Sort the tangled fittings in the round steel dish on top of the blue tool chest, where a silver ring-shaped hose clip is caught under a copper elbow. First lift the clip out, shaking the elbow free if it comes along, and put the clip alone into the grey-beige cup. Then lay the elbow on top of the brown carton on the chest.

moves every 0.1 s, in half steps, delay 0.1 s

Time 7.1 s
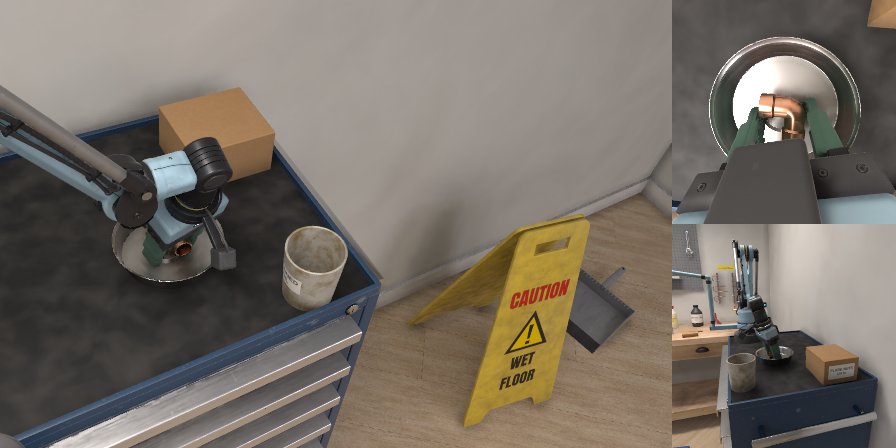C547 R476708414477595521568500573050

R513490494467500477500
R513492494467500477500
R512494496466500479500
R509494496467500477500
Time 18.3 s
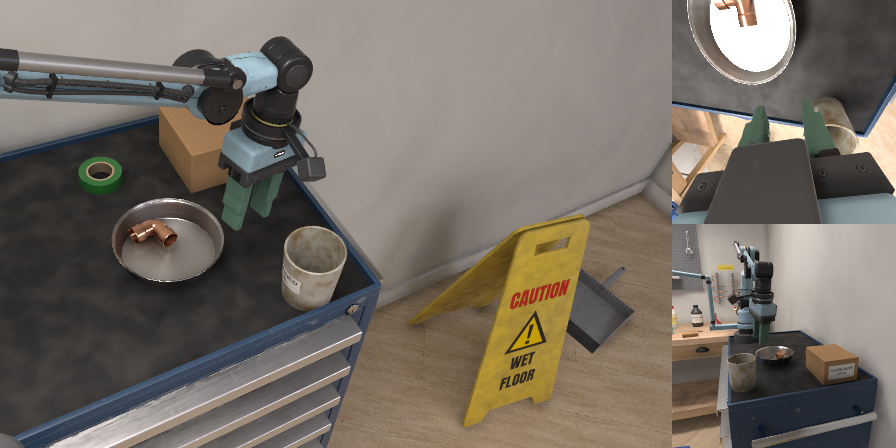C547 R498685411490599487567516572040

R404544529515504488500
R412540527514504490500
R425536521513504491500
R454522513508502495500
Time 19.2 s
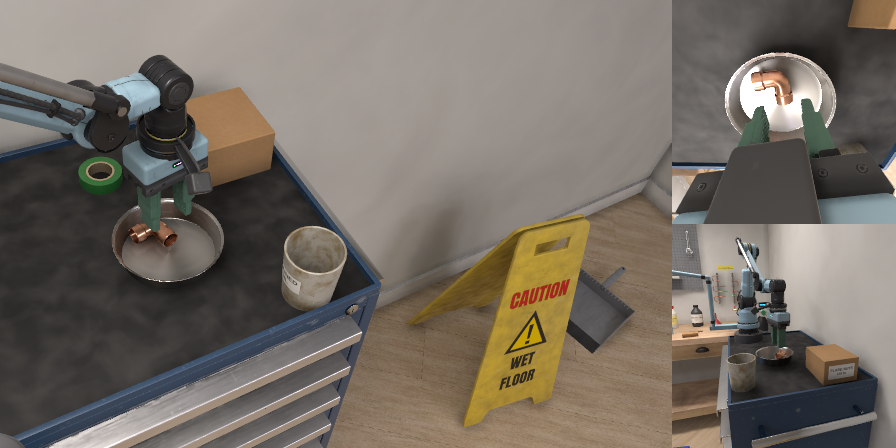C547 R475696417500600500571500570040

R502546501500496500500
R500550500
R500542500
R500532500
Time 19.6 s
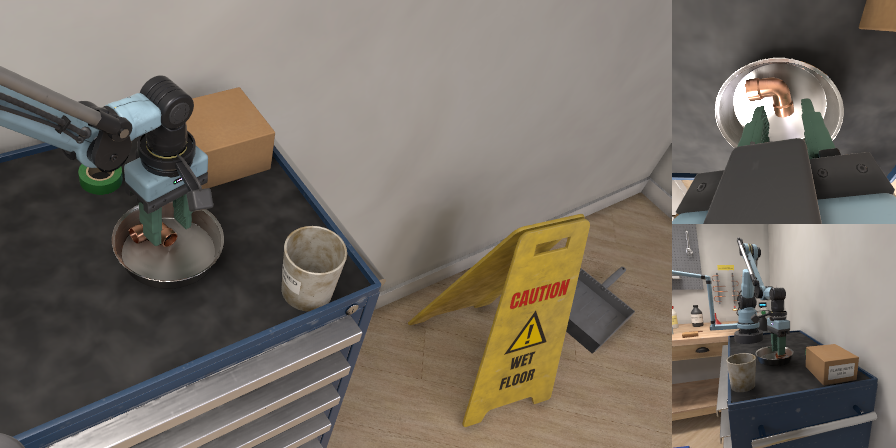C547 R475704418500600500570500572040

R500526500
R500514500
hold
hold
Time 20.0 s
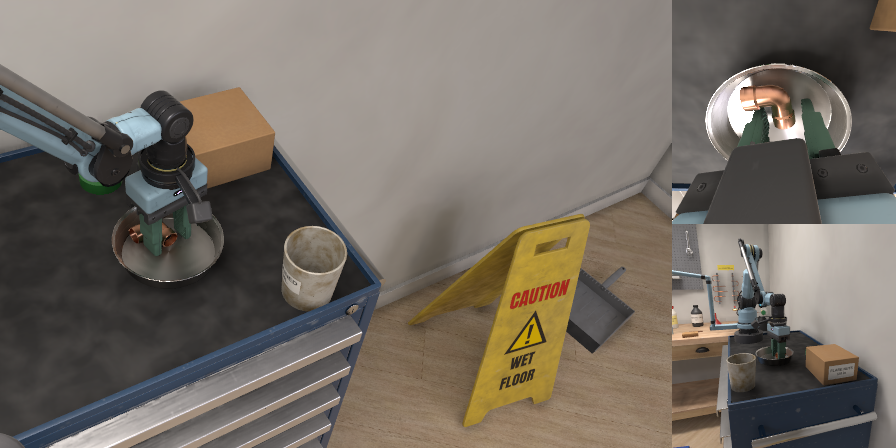C547 R475708418500600500570500572040

R500500500500500500460
hold
hold
hold
hold
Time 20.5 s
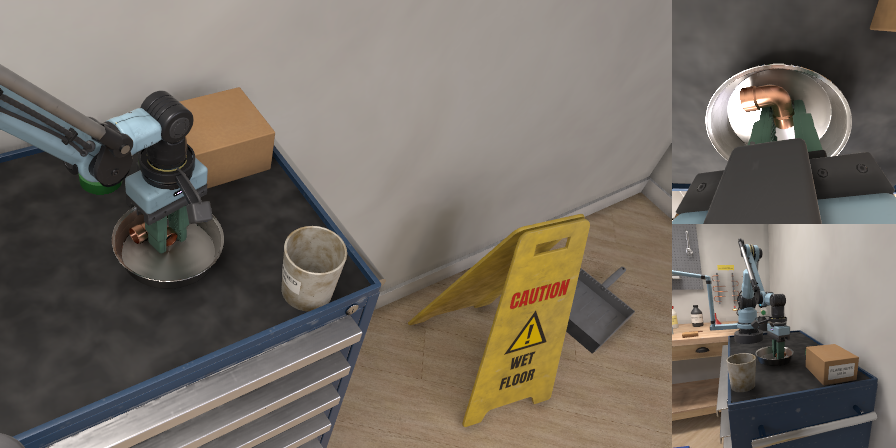C547 R475709418500600500570500572024

hold
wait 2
R501470503
R504442509
R512426534
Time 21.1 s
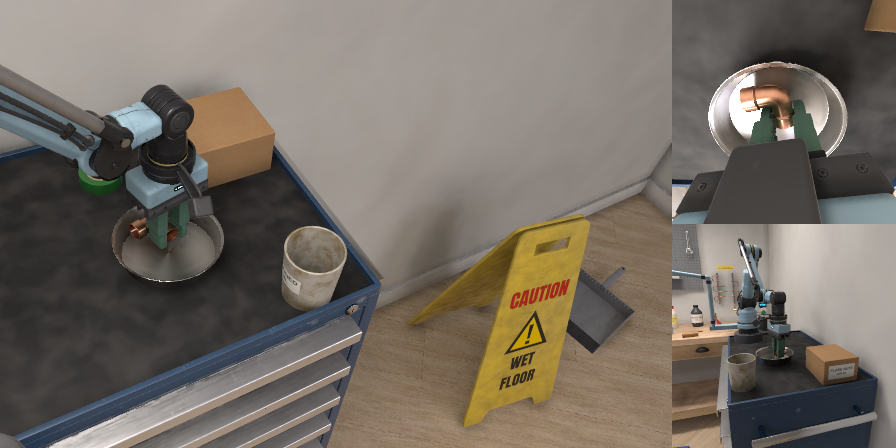C547 R475705418500600500570500572023

R521424560
R528434584
R532448596
R535462602
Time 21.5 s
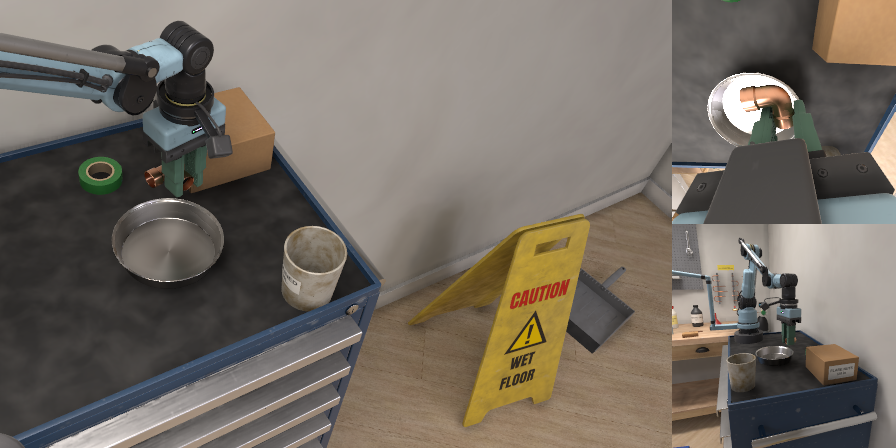C547 R480690431500600499570501572023

R536474605
R536482608
R535490602
R530502587
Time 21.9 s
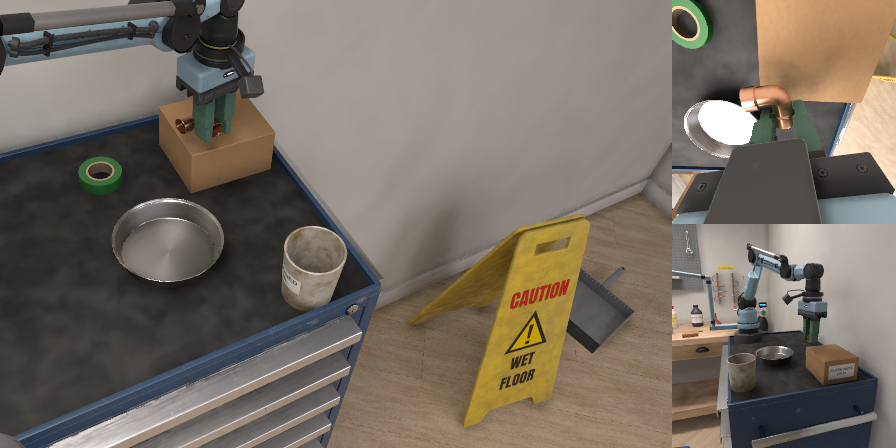C547 R487684453500600499570501572023

R525514570
R515526545
R508532524
R505530510
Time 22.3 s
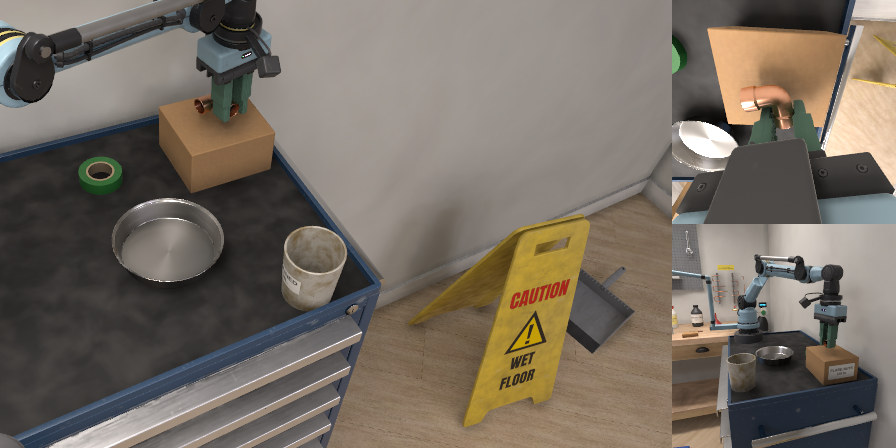C547 R491688466500600499570500572023

R502524504
R500514500
hold
hold
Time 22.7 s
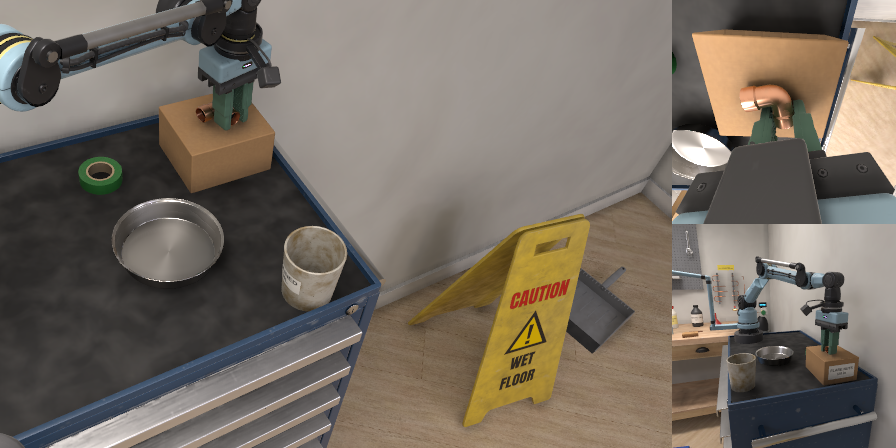C547 R492692466500600500570500572023

R500500500500500500517
hold
hold
hold
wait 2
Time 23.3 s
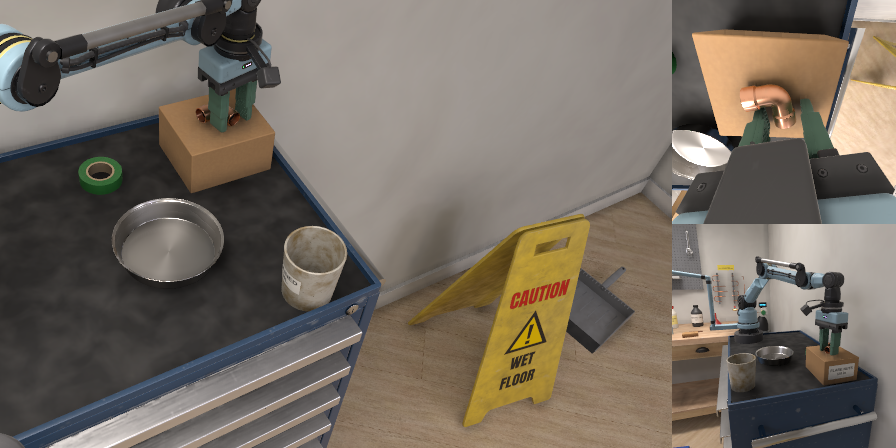C547 R492692466500600500570500572040

R500496500
R500478500
R500454500
R500432500
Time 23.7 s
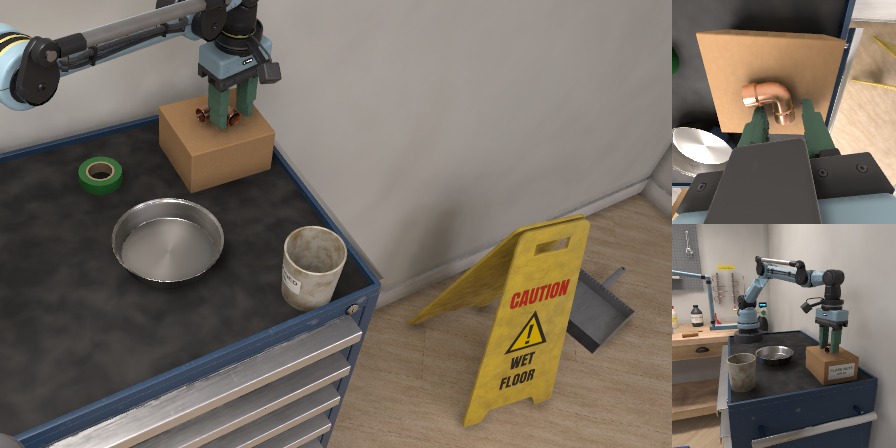C547 R492689466500600500570500572040

R500420500
R500420500
R500430500
R500460500
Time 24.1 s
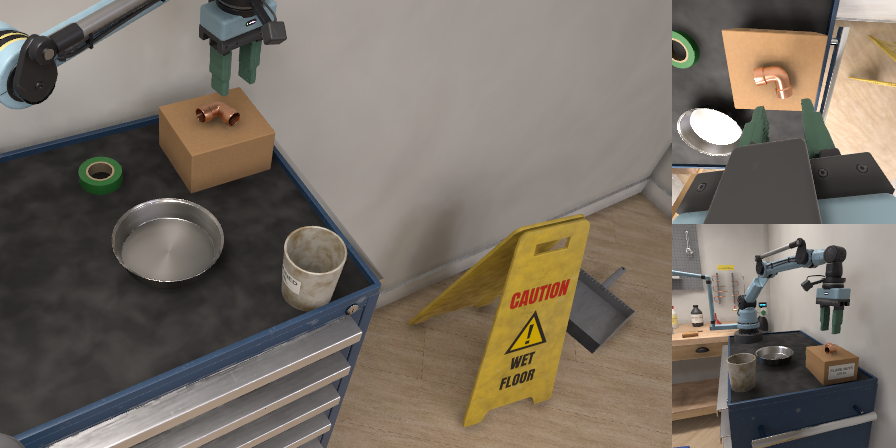C547 R492673466500600500570500572040

R500484500
hold
hold
R500502500
hold
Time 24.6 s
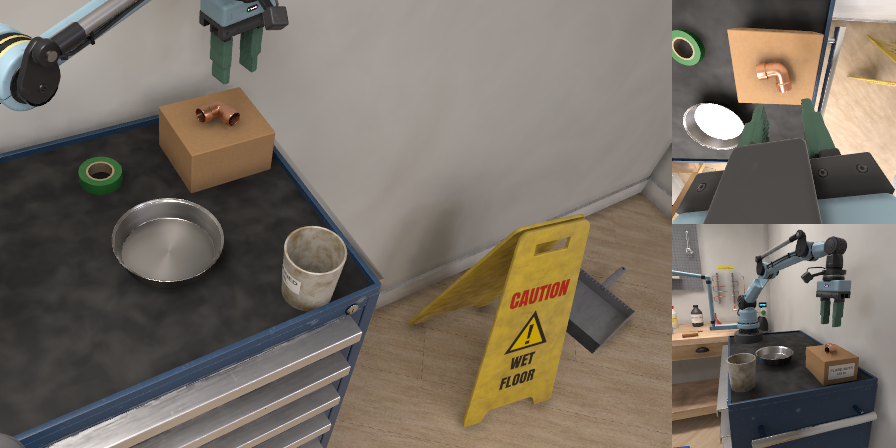C547 R492669466500600500570500572040

hold
hold
hold
hold
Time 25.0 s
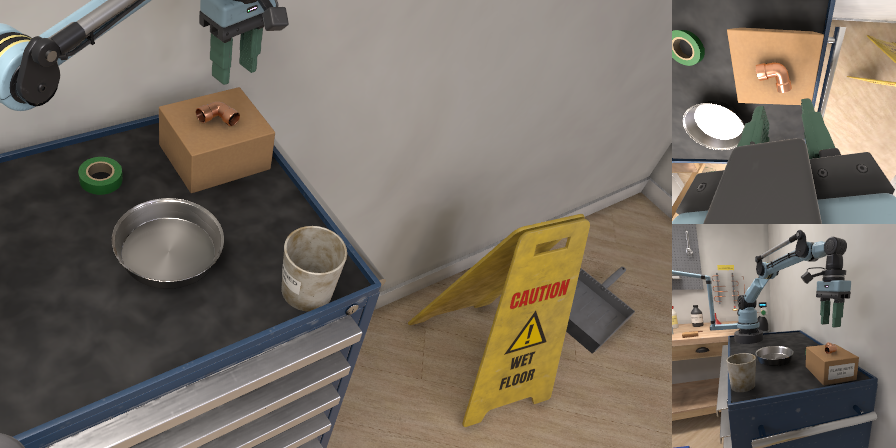C547 R492669466500600500570500572040

hold
hold
hold
hold
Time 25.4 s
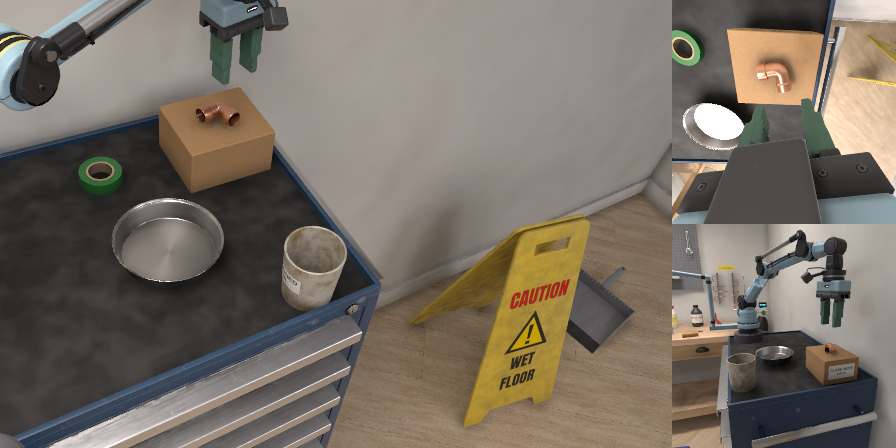C547 R492669466500600500570500572040

done
